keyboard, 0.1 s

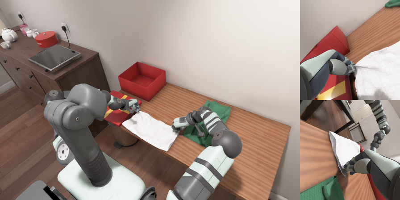R 51 836 648, -18 96 19, -98 -20 8, 0, tips 10 39 104, 18 40 105, 4 44 107, -10 38 103. L -169 835 822, 24 97 4, -42 14 -89, 0, tips 13 -38 104, 17 -44 106, 3 -38 106, -10 -38 102. Base. Camera 863, -8 67 73, 99 11 0

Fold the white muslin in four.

R> thumb -1 -1 2 middle 0 1 1
